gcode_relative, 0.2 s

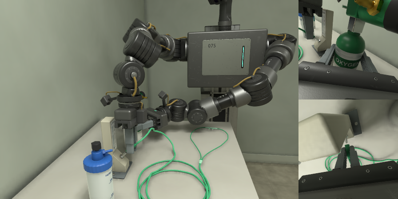R 710 -311 924, 11 1 -99, -99 9 -10, 10. L 557 -354 932, 71 -71 -5, -71 -71 -1, 63. Camera 1290 -132 1229, -94 -20 -26, -19 98 -4

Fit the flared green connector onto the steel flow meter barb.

T1 G91 G1 X-0.1 Y-3.4 Z-4.5 A0.6 B0.1 C0.0 S0.4
T2 G91 G1 X0.0 Y0.0 Z0.0 A0.0 B0.0 C0.0 S53.7
